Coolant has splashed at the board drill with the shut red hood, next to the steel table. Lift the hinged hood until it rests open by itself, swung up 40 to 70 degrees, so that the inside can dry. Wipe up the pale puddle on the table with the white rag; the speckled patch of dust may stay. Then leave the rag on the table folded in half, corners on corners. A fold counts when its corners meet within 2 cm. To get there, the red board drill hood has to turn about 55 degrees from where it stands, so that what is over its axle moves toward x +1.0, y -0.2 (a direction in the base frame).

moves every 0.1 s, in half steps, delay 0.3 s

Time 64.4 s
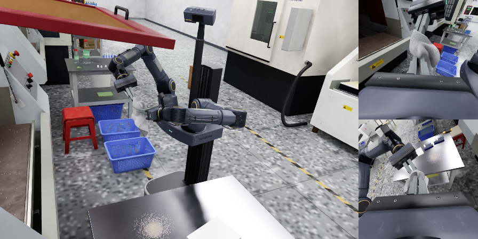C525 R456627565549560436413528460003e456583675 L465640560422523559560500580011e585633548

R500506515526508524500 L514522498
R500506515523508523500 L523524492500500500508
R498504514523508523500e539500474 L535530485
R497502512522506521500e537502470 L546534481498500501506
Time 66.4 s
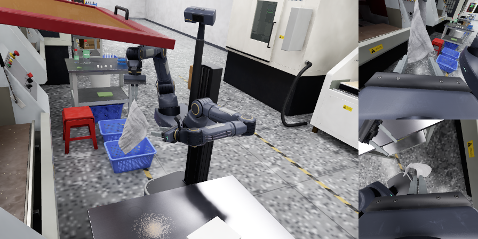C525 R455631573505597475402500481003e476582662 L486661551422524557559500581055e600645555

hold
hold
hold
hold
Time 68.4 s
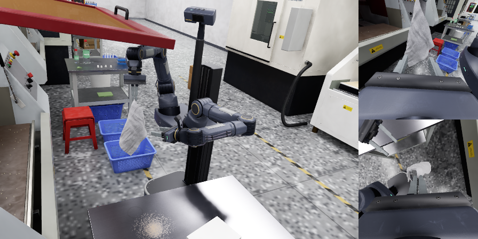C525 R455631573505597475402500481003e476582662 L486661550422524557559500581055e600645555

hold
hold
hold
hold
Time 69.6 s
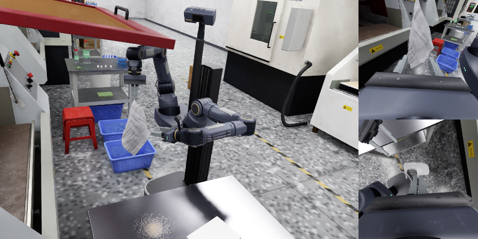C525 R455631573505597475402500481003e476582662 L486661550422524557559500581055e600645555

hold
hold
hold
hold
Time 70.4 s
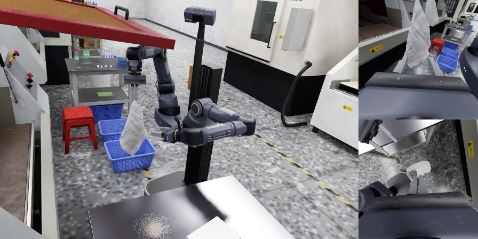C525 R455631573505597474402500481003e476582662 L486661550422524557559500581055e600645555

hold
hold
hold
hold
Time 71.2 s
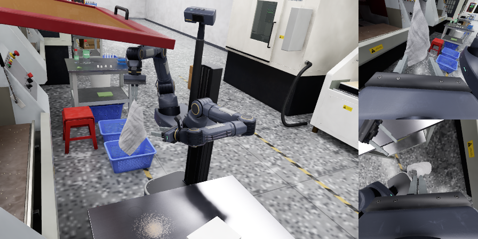C525 R455631573505597474402500481003e476582662 L486661550422524557559500581055e600645555

hold
hold
hold
hold
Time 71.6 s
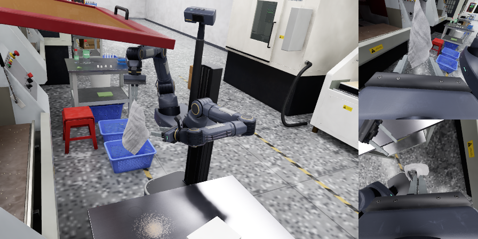C525 R455631573505597475402500481003e476582662 L486661550422524557559500581055e600645555

hold
hold
hold
hold
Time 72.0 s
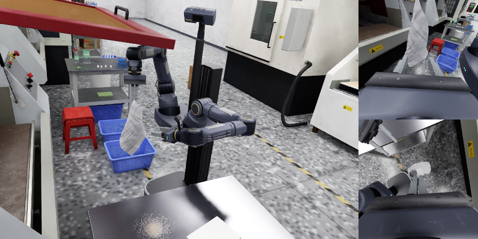C525 R455631573505597474402500481003e476582662 L486661550422524557559500581055e600645555

hold
hold
hold
hold
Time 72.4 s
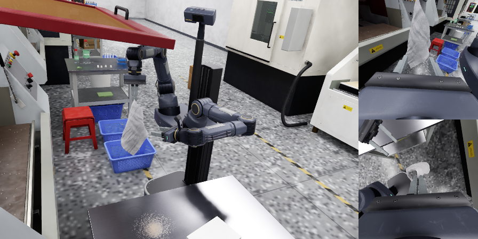C525 R455631573505597475402500481003e476582662 L486661550422524557559500581055e600645555

hold
hold
hold
hold
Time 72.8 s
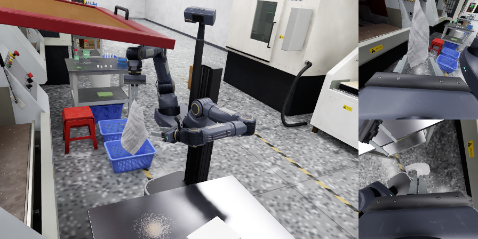C525 R455631573505597475402500481003e476582662 L486661550422524557559500581055e600645555

hold
hold
hold
hold
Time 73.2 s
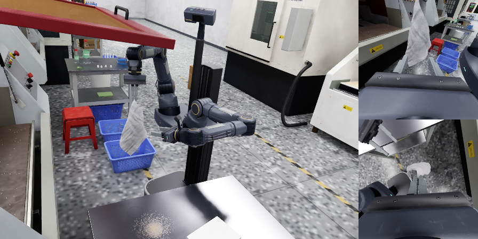C525 R455631573505597475402500481003e476582662 L486661550422524557559500581055e600645555

hold
hold
hold
hold
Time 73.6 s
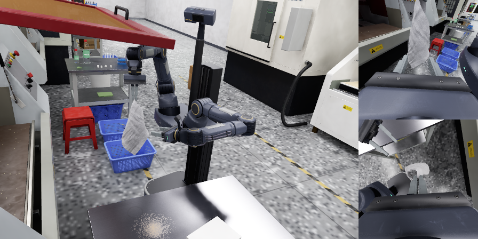C525 R455631573505597474402500481003e476582662 L486661550422524557559500581055e600645555

hold
hold
hold
hold
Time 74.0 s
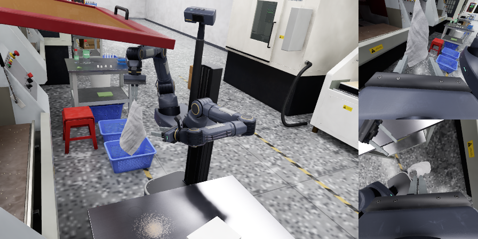C525 R455631573505597475402500481003e476582662 L486661550422524557559500581055e600645555

hold
hold
hold
hold
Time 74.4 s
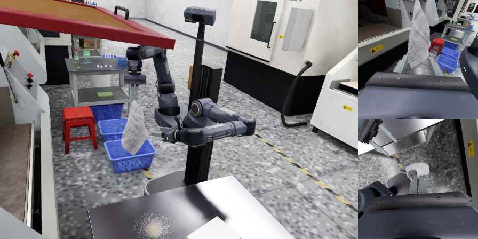C525 R455631573505597475402500481003e476582662 L486661550422524557559500581055e600645555

hold
hold
R502498504500506500500
R501500502500514500500
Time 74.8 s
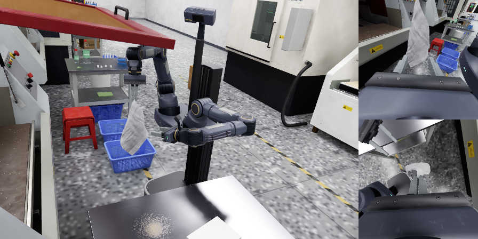C525 R455631573505597475402500481003e476582662 L486661550422524557559500581055e600645555

R499500503499520503500
R500498504499526503500
R500496504500532500500
R499498503500536500500
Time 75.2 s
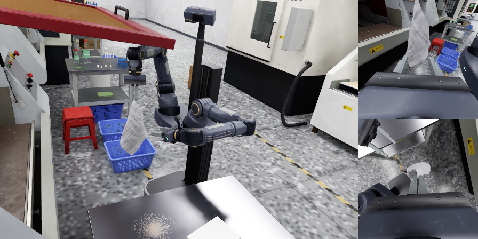C525 R455631573502597474400500493003e478582662 L486661550422524557559500581055e600645555

R499500503500538500500
R500498504500540500500
R500498504500540500500
R501498502498538501500
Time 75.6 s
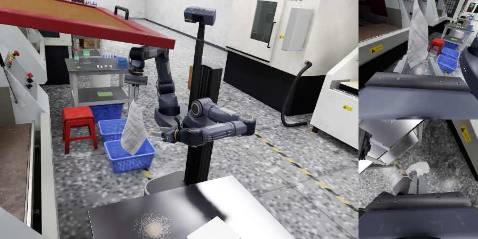C525 R455631573495597475402500520003e481581662 L486661550422524557559500581055e600645555

R499498503498538501500
R500498504500538500500
R500498504500540500500
R500498504500538500500
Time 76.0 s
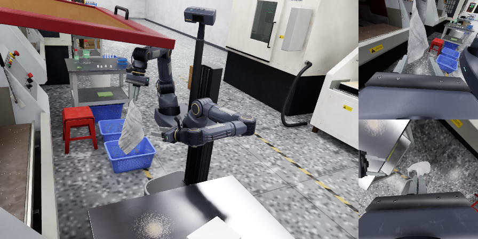C525 R455631573488596476410500544003e486581661 L486661550422524557559500581055e600645555

R500498504500538500500
R499500503500540500500
R502498504500540500500
R502498504500538500500
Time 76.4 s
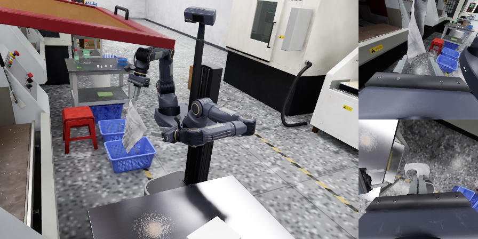C525 R454631573482597481427500568003e489583659 L486661550422524557559500581055e600645555

R500498504500538500500
R500500504500540500500 L496498502500502500497
R500498504498538501500 L478500490497502497500
R500498504498538501500 L459502477494504492500
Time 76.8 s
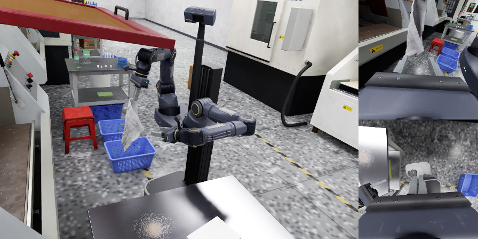C525 R454631573477597488453500588003e492585655 L486661550422524558559500581055e600645555

R498500505500538500500 L451504474493504490496
R500500504500540500500 L454504475492504492500
R502498504500540500500 L473500484494502496500
R500498504500538500500 L492498497
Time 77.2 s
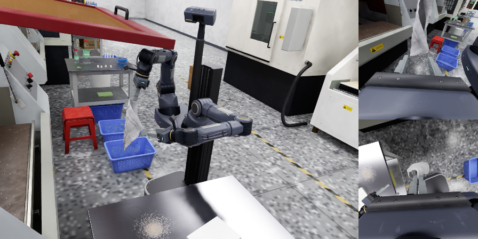C525 R454631573475597495480500598003e493588651 L477662545425530559562499579048e591643550

R501498506500538500500
R502498505500538500500
R500498504500538500500
R500500504500538500500
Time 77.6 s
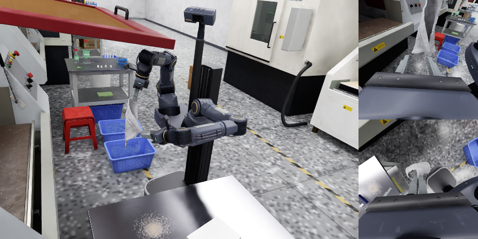C525 R454631573474597502506500600003e492593646 L475662544426532559562500578048e587642547

R500500504500534500500
R500498504500524500500
R502498504500516500500
R502500505500512500500
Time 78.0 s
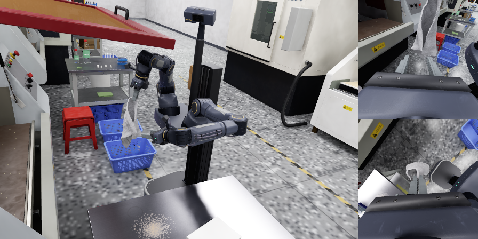C525 R454631573476597509535500594003e489599640 L475662544426532559562500578048e587642547

hold
R500498504
hold
hold
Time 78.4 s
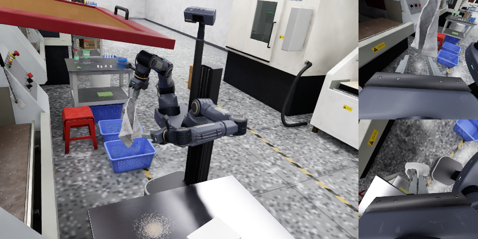C525 R454631574476597511541500591003e488601639 L475662544426532559562500578048e587642547

hold
hold
hold
hold
